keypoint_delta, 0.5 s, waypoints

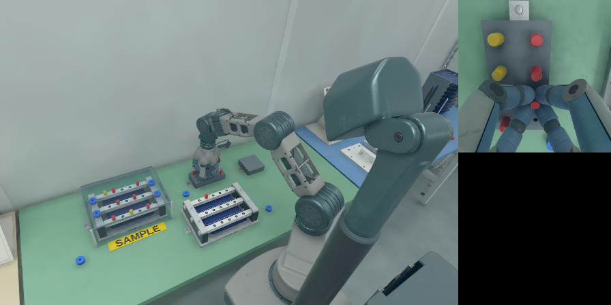R -14 872 883, 0 100 0, -25 0 -97, 8, tips 0 -13 158, 14 0 158, 0 14 158, -13 0 158. Base. Camera 921, 6 64 76, 100 -10 0

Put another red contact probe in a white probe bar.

R504458496498499493502500508t500507497i491500495m500489495r507500496 B500500500
